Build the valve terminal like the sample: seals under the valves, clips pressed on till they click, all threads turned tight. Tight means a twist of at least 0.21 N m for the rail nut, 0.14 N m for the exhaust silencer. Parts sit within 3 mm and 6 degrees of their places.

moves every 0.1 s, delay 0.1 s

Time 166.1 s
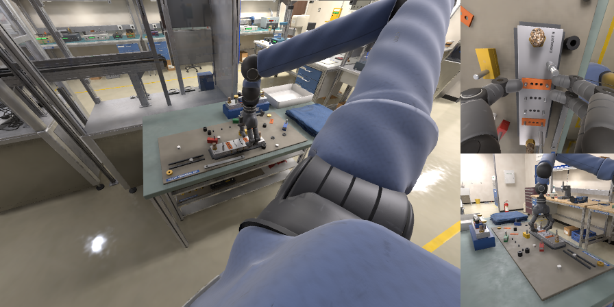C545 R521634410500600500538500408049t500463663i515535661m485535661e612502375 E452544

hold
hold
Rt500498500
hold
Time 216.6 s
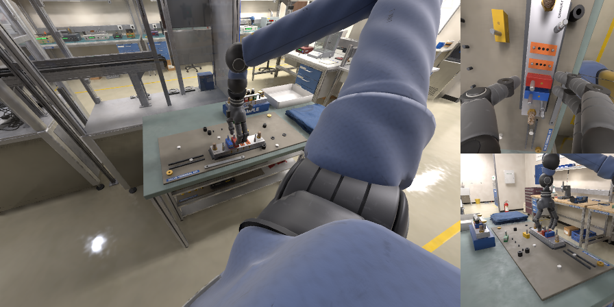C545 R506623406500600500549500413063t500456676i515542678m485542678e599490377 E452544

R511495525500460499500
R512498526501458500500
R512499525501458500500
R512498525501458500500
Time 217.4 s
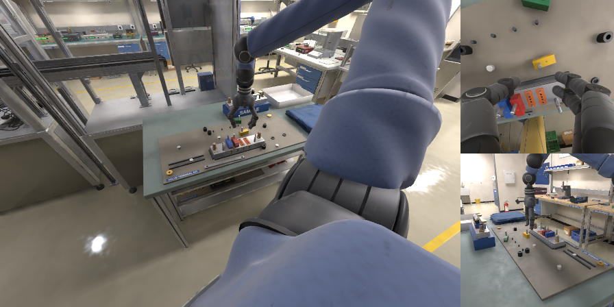C545 R516621428500600499599500515063t500456676i515542678m485542678e595481374 E452544

R507498515501474500500
R505498508501484500500
R502498503
hold
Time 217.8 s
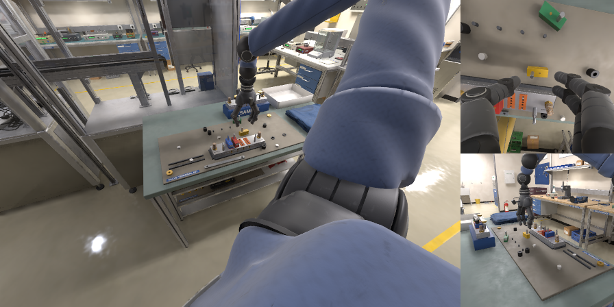C545 R518621435500600500588500547063t500456676i515542678m485542678e592478373 E452544

hold
R500498498500500500500
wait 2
R500504498
R499510498500501500500
R499518499500502500500
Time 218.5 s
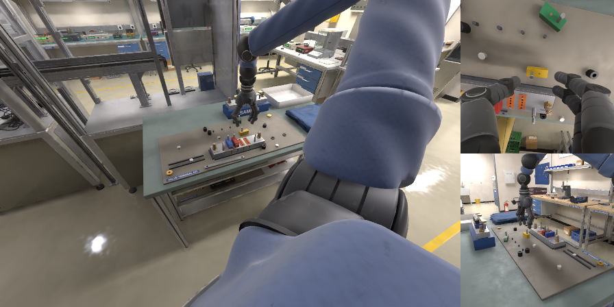C545 R518622435500600500588500547063t500456676i515542678m485542678e592478374 E452544

R499523499500503500500
R500523498
R500519498501501500500
R500512498
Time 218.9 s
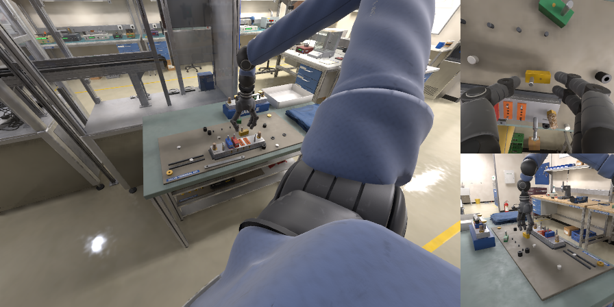C545 R518631434500600499590500544063t500456676i515542678m485542678e591484378 E452544

R500508498
hold
hold
hold
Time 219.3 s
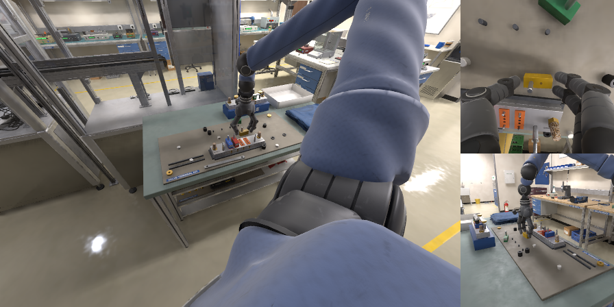C545 R518635434500600500590500544063t500456676i515542678m485542678e590486380 E452544

hold
Rt500508500i500495500m500495500
Rt500510500
Rt500505500i500495500m500495500
Rt500504500i500495500m500495500
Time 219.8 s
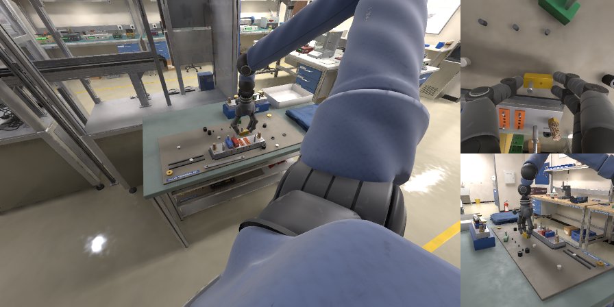C545 R518635434500600500590500544053t500463676i515539678m485539678e591486380 E452544

Ri500498500m500497500
Rt500511497i500493498m500492498
Rt500519495i500487497m500487497
Rt500520494i500485496m500485496
Rt500520495i500485497m500484497
Rm500484496
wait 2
R500493498
R500486497500503500500
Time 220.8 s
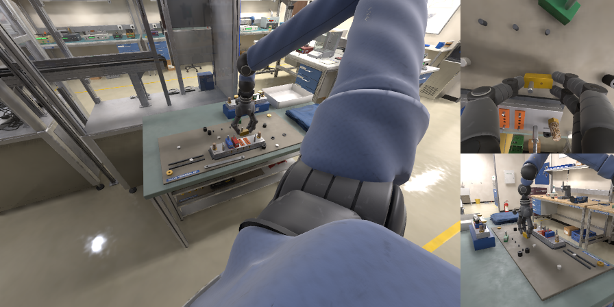C545 R518635434500600500590500544049t500465676i515537678m485537678e591486380 E452544

R498478490500514500500
R496474483500527500500
R495476477500537500500
R495482474500542500500
